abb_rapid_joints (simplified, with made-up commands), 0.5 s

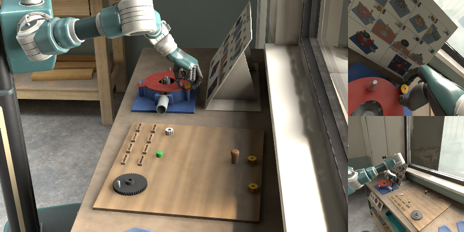R joints 112 30 -124 113 61 -72 114, 541 -78 74, 0 1 -100, 92 -39 -1, 33, tips 15 23 124, 24 71 125, 6 71 125, -10 40 66, -21 39 60. Torso joints 615. Base. Camera 152 -1812 906, 17 86 -47, 98 -21 -3
MoveAbsJ [111.5,30.3,-124.0,113.5,60.8,-72.3,113.7], v10, fine, tool0;
g_MoveTo 33.1;
Set_thumb [14.5,22.9,124.1];
Set_index [24.1,71.2,125.0];
Set_middle [6.4,70.8,125.2];
Set_ring [-9.9,40.2,66.0];
Set_little [-21.4,38.9,59.7];
Set_torso [615.0];
Set_base [0.0,0.0,0.0];

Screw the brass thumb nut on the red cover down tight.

MoveAbsJ [117.3,41.0,-132.9,113.0,65.7,-33.3,59.1], v100, fine, tool0;
g_MoveTo 33.8;
Set_thumb [14.8,23.2,124.1];
Set_index [24.2,71.3,125.0];
Set_middle [6.4,71.1,124.6];
Set_ring [-10.0,39.9,66.2];
Set_little [-21.2,39.0,60.0];
Set_torso [613.8];
Set_base [0.0,0.1,0.0];
